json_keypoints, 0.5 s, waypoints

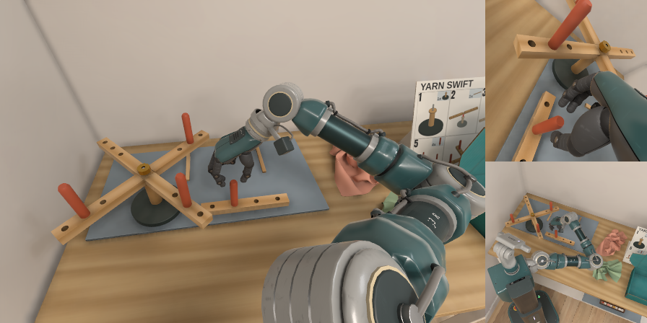R 322 -394 130, 1 0 -100, 79 61 0, 35, tips 15 22 125, 24 72 126, 6 72 126, -10 40 66, -21 39 60. Base. Head -58 43. Camera 94 -75 556, 39 -62 -69, -85 -53 0
{"arm": {"points": [321.0, -393.9, 249.9, 300.2, -411.2, 129.8, 344.0, -377.7, 130.1], "thumb": [14.7, 21.7, 124.8], "index": [23.7, 72.0, 125.6], "middle": [6.1, 71.6, 125.6], "ring": [-9.7, 40.3, 65.9], "little": [-21.4, 39.0, 59.6]}, "base": [0.0, 0.0, 0.000], "head": [-1.013, 0.752]}

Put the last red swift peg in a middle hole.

{"arm": {"points": [319.8, -394.8, 198.5, 299.2, -411.9, 78.3, 342.7, -378.5, 78.6], "thumb": [14.9, 22.4, 124.8], "index": [23.7, 71.5, 125.6], "middle": [6.1, 71.2, 125.6], "ring": [-9.7, 40.4, 66.0], "little": [-21.2, 39.5, 59.1]}}
